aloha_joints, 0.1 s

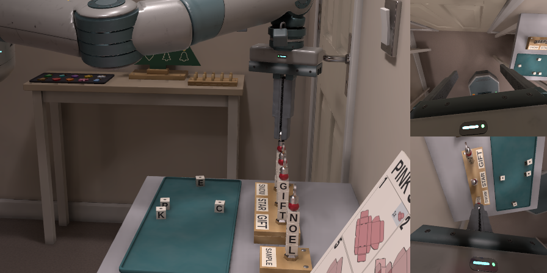R joints 84 41 -74 69 -99 99 -34, 728 -377 145, 0 1 -100, -87 48 1, 3. L joints 109 7 -94 63 108 -97 57, 691 -3 314, 0 0 -100, 0 -100 0, 128. Torso joints 650. Camera 485 -1440 468, 8 95 -29, 100 -9 0
[1.906, 0.121, -1.639, 1.104, 1.878, -1.695, 0.992, 1.00, 1.459, 0.721, -1.283, 1.213, -1.720, 1.735, -0.597, 0.02, 0.650]

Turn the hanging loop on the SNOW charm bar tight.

[1.906, 0.121, -1.639, 1.104, 1.878, -1.695, 0.992, 1.00, 1.446, 0.720, -1.259, 1.219, -1.741, 1.749, 0.007, 0.00, 0.650]
